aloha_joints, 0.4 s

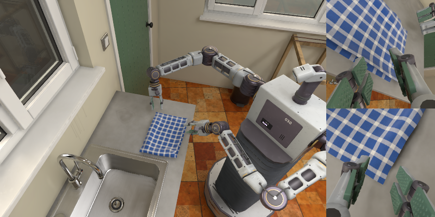R joints 91 92 -95 88 112 -82 -62, 487 -587 993, 10 36 -93, 83 -54 -12, 47. L joints 66 3 -84 104 39 -56 106, 410 -324 999, 29 -72 -63, -9 -68 73, 40. Torso joints 364. Camera 974 276 2090, -35 -56 -75, -85 52 1
[1.147, 0.049, -1.474, 1.807, 0.689, -0.973, 1.855, 0.35, 1.596, 1.598, -1.656, 1.532, 1.953, -1.431, -1.080, 0.42, 0.364]

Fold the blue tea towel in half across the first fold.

[0.953, -0.102, -1.512, 1.794, 0.335, -1.078, 2.239, 0.35, 1.591, 1.640, -1.649, 1.684, 1.738, -1.427, -0.805, 0.42, 0.363]
